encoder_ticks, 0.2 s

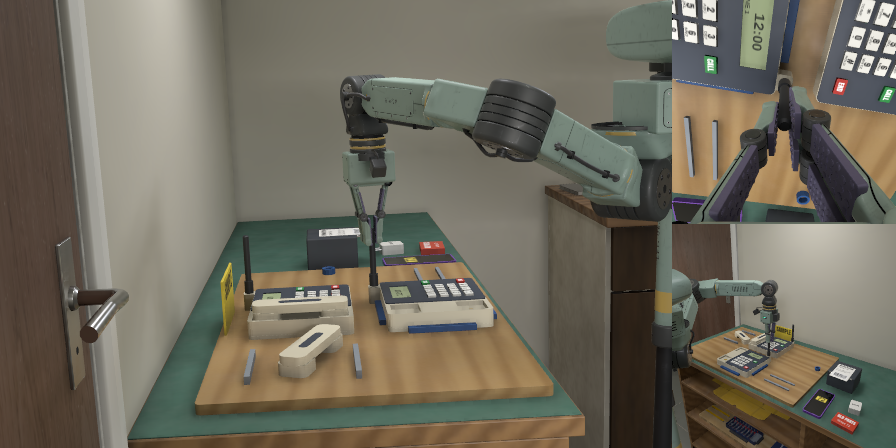R joints -48 112 79 109 66 93 -163, 661 -84 141, 0 0 -100, 99 16 0, 8. Torso joints 596. Base. Camera 745 1412 436, -1 -98 -18, -100 2 -5
1503,3317,2943,3287,2796,3108,191,8,596,0,0,2048

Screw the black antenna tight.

1506,3304,2936,3285,2805,3120,279,6,596,0,0,2048
